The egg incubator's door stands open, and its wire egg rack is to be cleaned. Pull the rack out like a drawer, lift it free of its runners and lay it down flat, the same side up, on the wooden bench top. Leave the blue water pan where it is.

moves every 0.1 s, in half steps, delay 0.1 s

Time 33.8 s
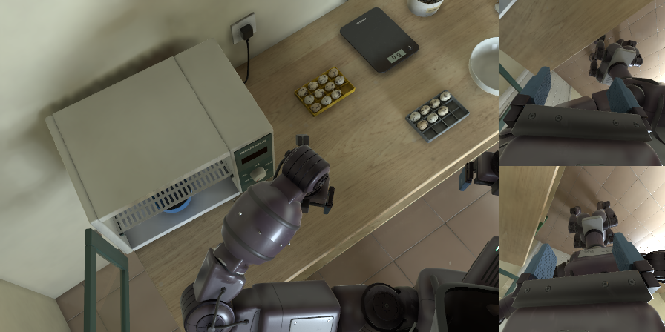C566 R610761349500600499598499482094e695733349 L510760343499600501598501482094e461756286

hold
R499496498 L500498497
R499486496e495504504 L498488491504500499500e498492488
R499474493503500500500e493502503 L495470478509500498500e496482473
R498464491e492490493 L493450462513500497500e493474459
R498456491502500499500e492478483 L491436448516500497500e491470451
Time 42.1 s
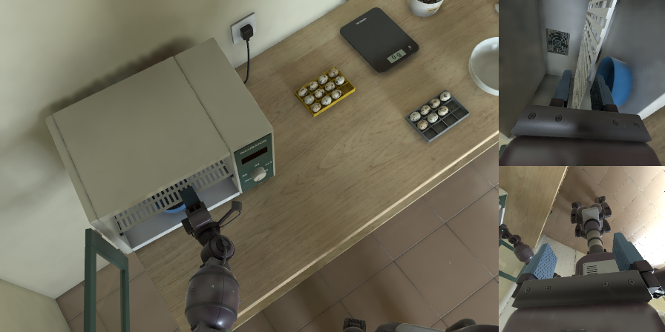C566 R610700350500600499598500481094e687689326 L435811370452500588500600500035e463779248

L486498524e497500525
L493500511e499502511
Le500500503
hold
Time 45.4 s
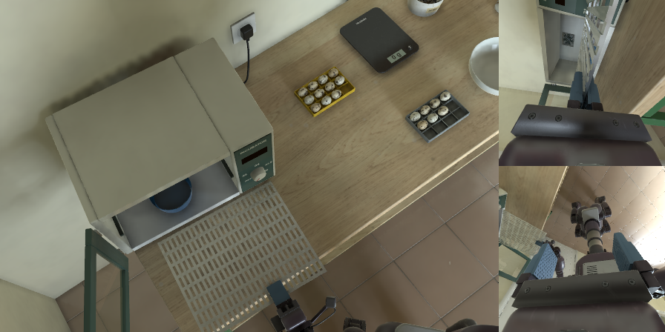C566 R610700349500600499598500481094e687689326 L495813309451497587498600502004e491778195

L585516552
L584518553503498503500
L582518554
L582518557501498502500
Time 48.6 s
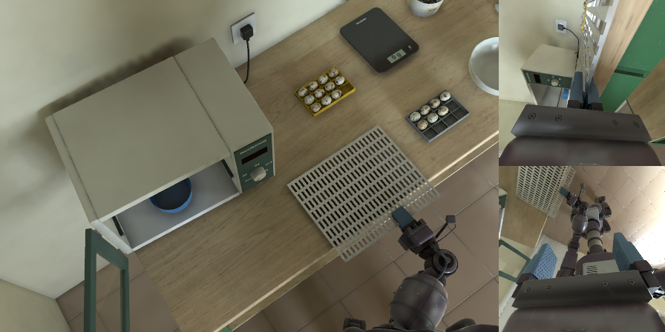C566 R610700350500600499598500481094e687689326 L579842364444499583499600501004e554823257

L500510500
L500510500
L500508500
L500508500
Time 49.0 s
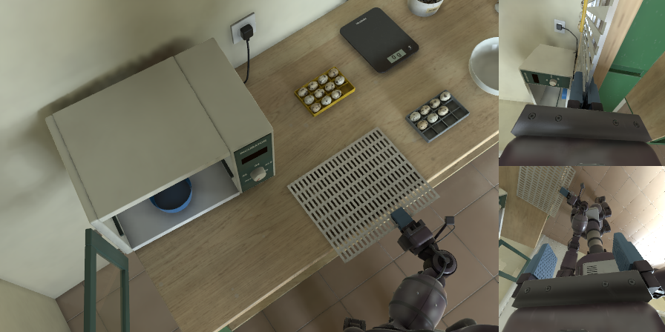C566 R610700350500600499598500481094e687689326 L579844364444499583499600500004e554823258

L500510500
L500512500
L500498500500500500500
hold
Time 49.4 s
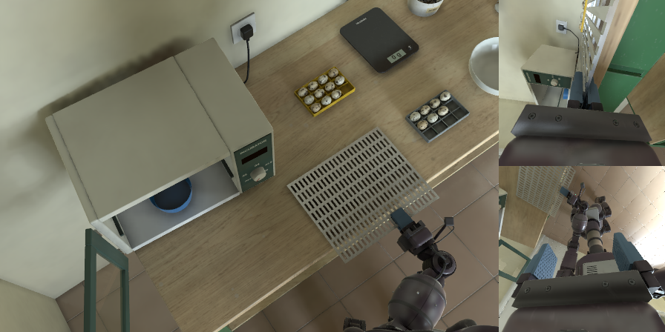C566 R610700349500600499598500481094e687689326 L579845364444497583497600502004e554823259

hold
L500500500503500500500
hold
hold
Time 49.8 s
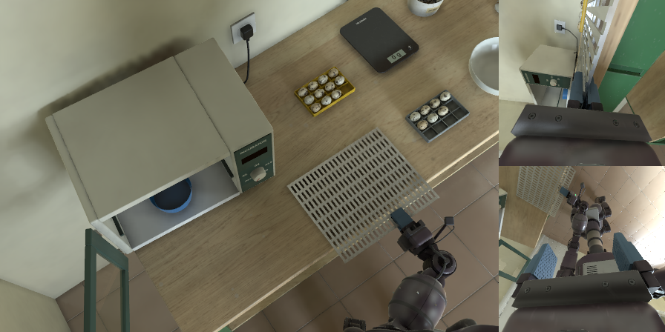C566 R610700349500600499598500481094e687689326 L579845364444499583498600500004e554823259

L499500498499500496512
hold
hold
hold
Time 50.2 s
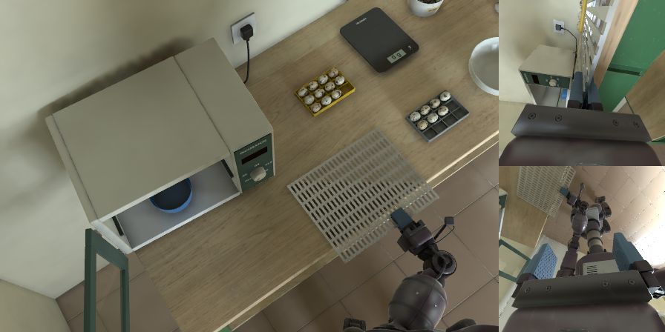C566 R610700349500600499598500481094e687689326 L579845364445500583498600499004e554823258

hold
L500500500502500499500
L504500492
L507498471
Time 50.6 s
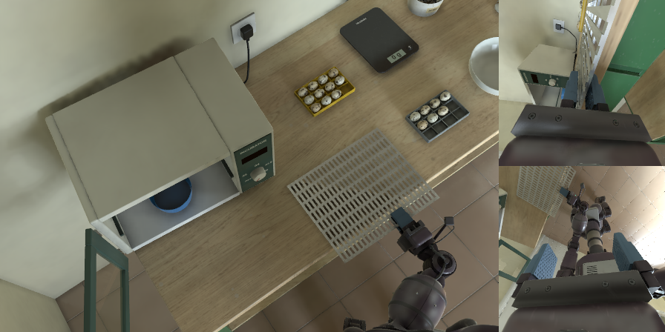C566 R610700349500600499598500481094e687689326 L579845364444500583499600500016e554823258

L511498453
L513498443
L509496447
L499490460
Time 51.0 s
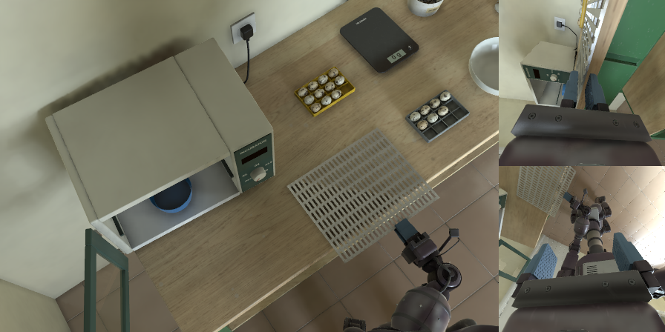C566 R610700349500600499598500481094e687689326 L581844354445500583499600500016e554823251

L491486479
L488484494
L484484513
L475490530
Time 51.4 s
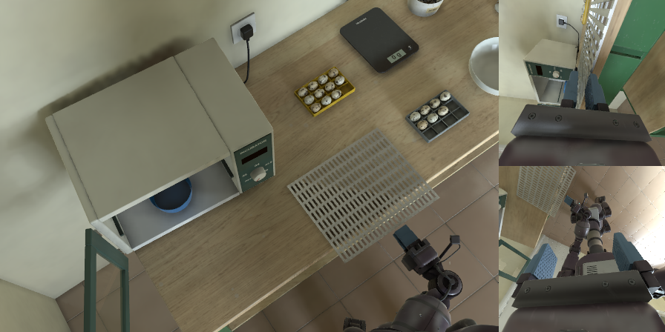C566 R610700349500600499598500481094e687689326 L579841350445500583499600500016e552822246

L468494546
L461496554
L465498552
L473498543
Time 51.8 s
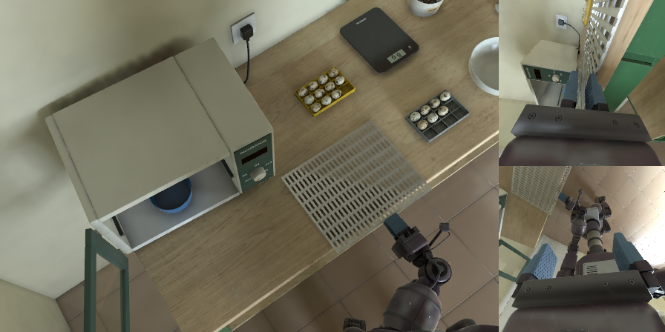C566 R610700349500600499598500481094e687689326 L573840360444500583499600500016e550823251

L481500528
L486500521
L490500513
hold
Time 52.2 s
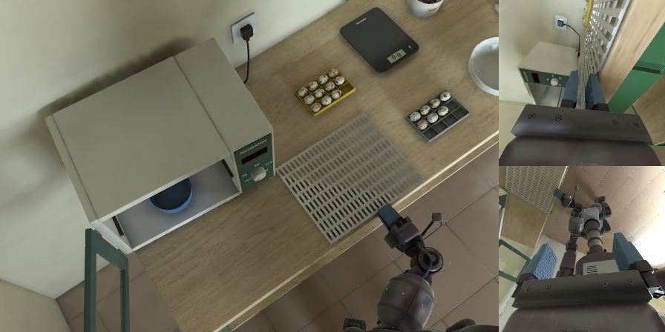C566 R610700349500600499598500481094e687689326 L569840366444500583499600500016e548824256

hold
hold
L510498487
L520494471500500500540
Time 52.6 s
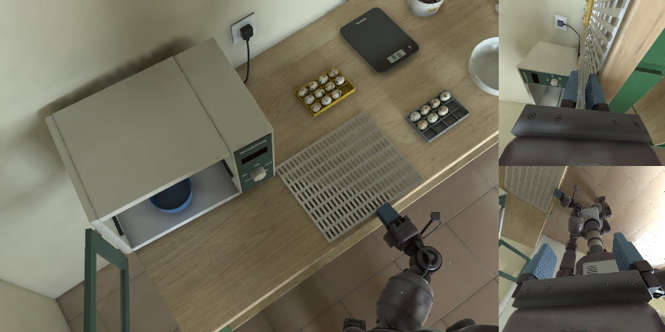C566 R610700350500600499598500481094e687689326 L569840366444500583499600500016e548824256

L529482459500500500540
L530468455500500500540
L529454456500500500540
L524446463500500500540
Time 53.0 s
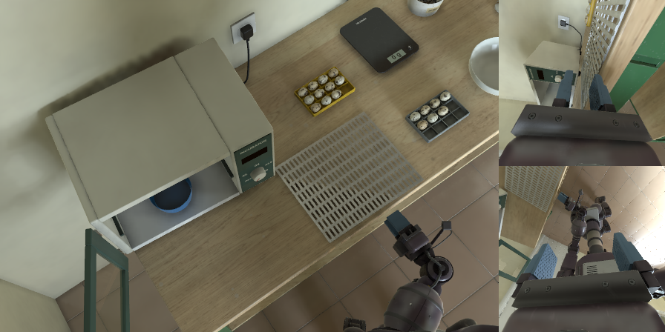C566 R610700349500600499598500481094e687689326 L575835357444500583499600500037e550823250

L518450475500500500540
L512460486500500500535
L505476493
hold
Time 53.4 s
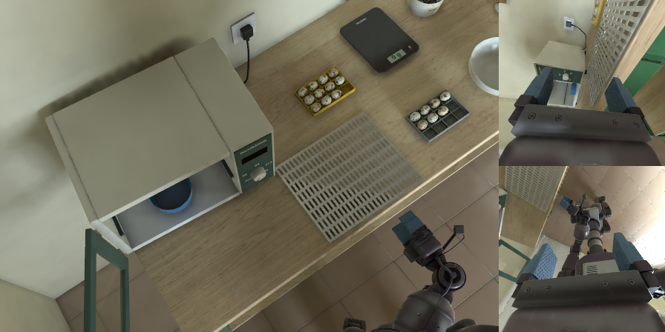C566 R610700349500600499598500481094e687689326 L578826352445500583500600499094e553822244

hold
hold
hold
hold
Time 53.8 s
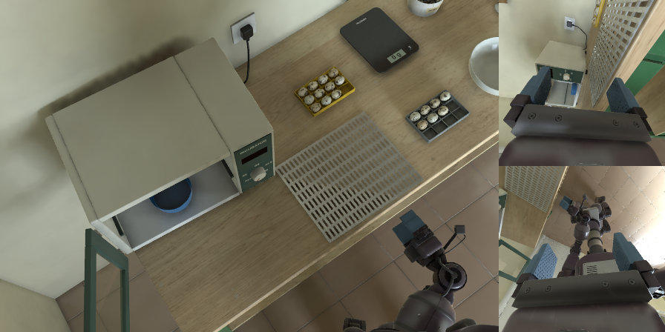C566 R610700349500600499598500481094e687689326 L578825352444500583500600499094e553822243

hold
hold
hold
hold
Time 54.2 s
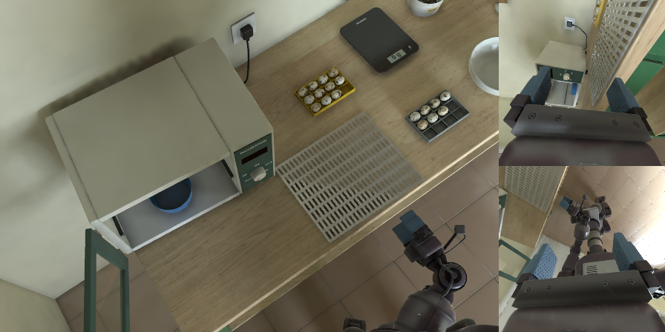C566 R610700349500600499598500481094e687689326 L578825352444500583500600499094e553822243

done
